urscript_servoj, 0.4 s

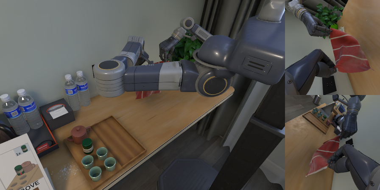R joints 45 61 -60 98 79 -85 -38, 485 -124 1000, 13 -1 -99, 23 97 2, 0, tips 14 38 125, 24 48 125, 5 48 125, -10 42 56, -22 42 51. L joints 42 87 -92 97 86 -42 -40, 542 58 999, 49 2 -87, -6 100 -2, 0, tips 14 -39 125, 16 -54 126, 6 -45 63, -10 -43 56, -22 -42 51. Torso joints 585. Base. Camera -76 690 1472, 53 -59 -61, -72 -69 4
servoj([0.7840, 1.0622, -1.0548, 1.7064, 1.3816, -1.4841, -0.6575]) # right
rq_move(255) # right
set_thumb([0.014, 0.038, 0.125]) # right
set_index([0.024, 0.048, 0.125]) # right
set_middle([0.005, 0.048, 0.125]) # right
set_ring([-0.010, 0.042, 0.056]) # right
set_little([-0.022, 0.042, 0.051]) # right
servoj([0.7367, 1.5250, -1.5974, 1.6998, 1.4937, -0.7352, -0.7008]) # left
rq_move(255) # left
set_thumb([0.014, -0.039, 0.125]) # left
set_index([0.016, -0.054, 0.126]) # left
set_middle([0.006, -0.045, 0.063]) # left
set_ring([-0.010, -0.043, 0.056]) # left
set_little([-0.022, -0.042, 0.051]) # left
set_torso([0.585])
set_base([0.000, 0.000, 0.0000])

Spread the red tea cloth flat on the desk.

servoj([0.7602, 1.0778, -1.0511, 1.8698, 1.4184, -1.5297, -0.6068]) # right
set_thumb([0.017, 0.059, 0.117]) # right
set_index([0.021, 0.040, 0.121]) # right
set_middle([0.005, 0.039, 0.120]) # right
set_ring([-0.011, 0.043, 0.056]) # right
servoj([0.9549, 1.5675, -1.5269, 1.8982, 1.6140, -0.8486, -0.6882]) # left
set_thumb([0.017, -0.060, 0.118]) # left
set_index([0.020, -0.034, 0.118]) # left
set_middle([0.006, -0.045, 0.062]) # left
set_ring([-0.010, -0.044, 0.055]) # left
set_torso([0.587])
set_base([0.000, 0.000, -0.0002])
